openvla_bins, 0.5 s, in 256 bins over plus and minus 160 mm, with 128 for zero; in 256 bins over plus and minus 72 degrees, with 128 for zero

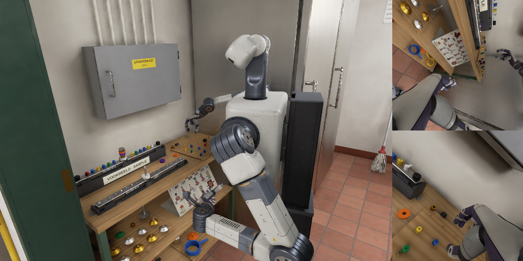R -29 -1 1559, -5 91 40, -83 -26 49, 46, tips 16 16 124, 23 77 125, 6 77 125, -10 40 66, -21 39 59. L 89 259 1060, 62 -52 59, 41 -43 -80, 96, tips 15 12 123, 21 -106 124, 4 -106 125, -13 -107 122, -28 -104 102. Base. Camera 662, -4 -94 -34

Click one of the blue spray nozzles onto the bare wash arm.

126 153 137 128 128 128 121 128 128 128 128 128 128 128 128 128 128 128 128 128 128 128 128 128 128 128 128 128 255 128 128 128 128 128 128 128 128 128 128 128 128 128 128 128 128 128 128
